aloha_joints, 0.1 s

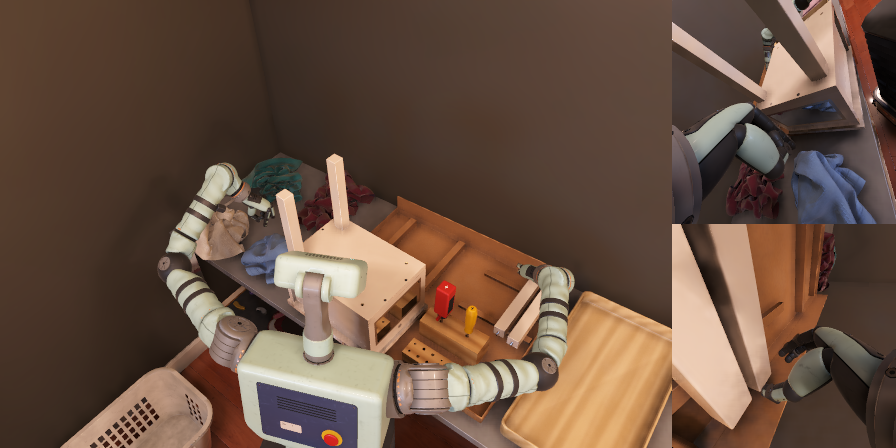R joints 49 64 -18 64 107 -57 -78, 684 -475 71, 61 -30 -73, 40 92 -5, 46, tips 12 10 104, 18 68 105, 4 69 105. L joints 76 79 -28 82 157 -117 -8, 533 332 281, -1 1 -100, -24 97 1, 0, tips 18 -37 67, 15 -39 104, 5 -37 62. Torso joints 151. Base. Camera -488 -314 1373, 67 27 -69, 29 -95 -9
[1.318, 1.383, -0.491, 1.428, 2.733, -2.039, -0.140, 0.00, 0.018, -0.037, 0.067, 0.015, -0.039, 0.104, 0.005, -0.037, 0.062, 0.847, 1.124, -0.319, 1.122, 1.865, -0.988, -1.367, 0.57, 0.012, 0.010, 0.104, 0.018, 0.068, 0.105, 0.004, 0.069, 0.105, 0.151, 0.000, 0.000, 0.000]

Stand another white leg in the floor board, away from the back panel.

[1.322, 1.385, -0.492, 1.428, 2.736, -2.041, -0.137, 0.00, 0.018, -0.037, 0.067, 0.014, -0.040, 0.105, 0.004, -0.036, 0.062, 0.845, 1.134, -0.352, 1.124, 1.872, -0.950, -1.373, 0.57, 0.012, 0.010, 0.104, 0.018, 0.069, 0.105, 0.004, 0.068, 0.105, 0.150, 0.000, 0.000, 0.000]
